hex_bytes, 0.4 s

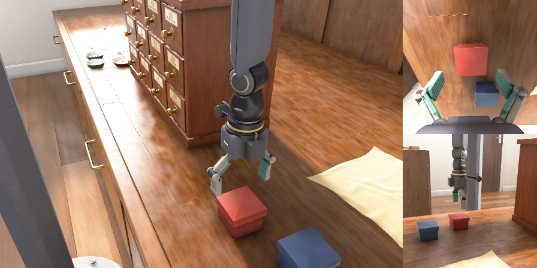R 77 436 487, 0 100 0, 91 0 42, 96. Camera 544, 0 54 84, 100 0 0

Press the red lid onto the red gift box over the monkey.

84A78B613800800800000
